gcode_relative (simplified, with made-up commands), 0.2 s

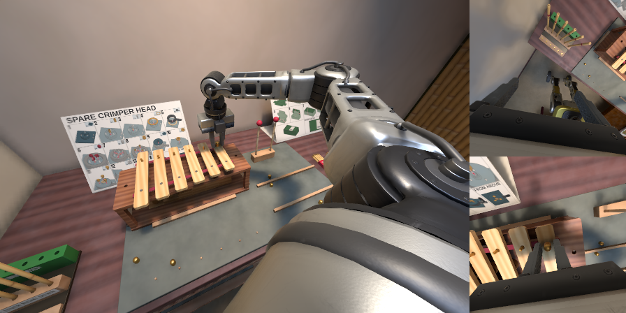R 477 -357 184, 9 -4 -100, -38 -93 0, 24. L 371 291 454, 0 0 -100, 0 -100 0, 110. Base. Head -46 40. Camera 100 -61 521, 53 -55 -64, -72 -70 0

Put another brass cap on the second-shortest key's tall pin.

T1 G91 G1 X-0.6 Y-0.3 Z3.2 A0.1 B-0.1 C0.0 S23.9
